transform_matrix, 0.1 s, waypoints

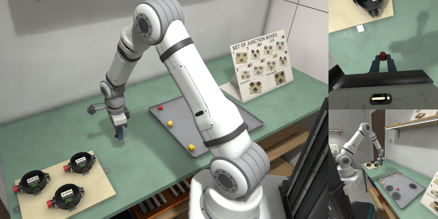R 461 -312 96, -1 -1 -100, 51 -86 0, 20. Base. Camera 189 457 824, 9 -79 -60, -99 -12 0
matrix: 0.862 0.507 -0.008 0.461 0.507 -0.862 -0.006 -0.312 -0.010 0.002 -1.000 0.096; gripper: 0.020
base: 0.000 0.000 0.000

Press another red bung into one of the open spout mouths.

matrix: 0.808 0.589 -0.001 0.518 0.589 -0.808 0.000 -0.270 -0.001 0.000 -1.000 0.084; gripper: 0.000
